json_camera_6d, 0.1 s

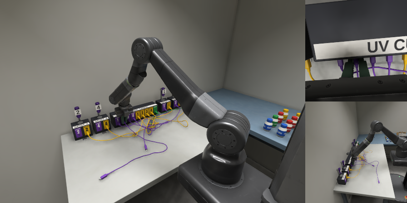R -195 137 1039, -9 83 56, 85 -23 48, 11. Base. Camera 585, -2 -91 -40
{"arm": {"position": [-0.195, 0.137, 1.039], "rotation": [-0.522, -0.515, 0.679, 0.848, -0.229, 0.478], "gripper": 0.011}, "base": [0.000, 0.000, 0.000]}

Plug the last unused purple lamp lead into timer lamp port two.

{"arm": {"position": [-0.194, 0.138, 1.037], "rotation": [-0.524, -0.512, 0.681, 0.847, -0.229, 0.479], "gripper": 0.025}, "base": [0.000, 0.000, 0.000]}
